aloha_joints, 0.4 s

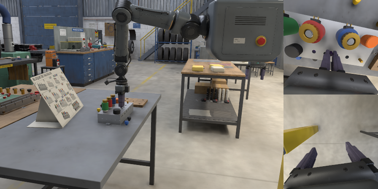R joints 102 44 -115 93 -73 8 139, 518 -289 205, 0 0 -100, 0 100 0, 94. L joints 28 107 -82 107 -36 1 -8, 177 609 77, 0 0 -100, 98 -17 0, 11. Torso joints 527. Base. Camera -1269 420 485, 97 5 -23, 5 -100 2
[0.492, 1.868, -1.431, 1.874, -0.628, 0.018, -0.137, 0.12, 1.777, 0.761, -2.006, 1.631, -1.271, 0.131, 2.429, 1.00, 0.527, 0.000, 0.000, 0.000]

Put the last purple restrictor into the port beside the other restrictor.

[0.487, 1.911, -1.454, 1.921, -0.599, 0.013, -0.129, 0.08, 1.777, 0.761, -2.006, 1.631, -1.271, 0.131, 2.429, 1.00, 0.527, 0.000, 0.000, 0.000]
